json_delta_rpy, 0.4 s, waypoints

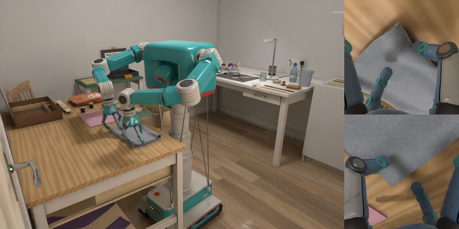R 443 -68 837, -8 0 -100, 100 -5 -8, 45, tips 0 -29 123, 95 0 110, 0 29 123, -96 0 109. L 453 149 839, -9 0 -100, 99 -7 -9, 44, tips 0 29 123, 93 0 111, 0 -29 123, -94 0 111. Base. Camera 1067 1123 1383, -62 -70 -35, -74 67 -2

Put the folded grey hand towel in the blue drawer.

{"right": {"position": {"x": -0.3, "y": 0.8, "z": -16.4}, "rotation": {"roll": 0.0, "pitch": 0.1, "yaw": -1.2}, "thumb": {"thumb_x": 0.0, "thumb_y": 0.7, "thumb_z": 0.4}, "index": {"index_x": 0.5, "index_y": 0.0, "index_z": -0.8}, "middle": {"middle_x": 0.0, "middle_y": -0.2, "middle_z": 0.6}, "ring": {"ring_x": 0.2, "ring_y": 0.0, "ring_z": 0.2}}, "left": {"position": {"x": 5.4, "y": -0.5, "z": -14.6}, "rotation": {"roll": 0.0, "pitch": -0.4, "yaw": -1.7}, "thumb": {"thumb_x": 0.0, "thumb_y": 0.1, "thumb_z": 0.0}, "index": {"index_x": 2.6, "index_y": 0.0, "index_z": -2.2}, "middle": {"middle_x": 0.0, "middle_y": -0.3, "middle_z": -0.5}, "ring": {"ring_x": -2.4, "ring_y": 0.0, "ring_z": -2.0}}}
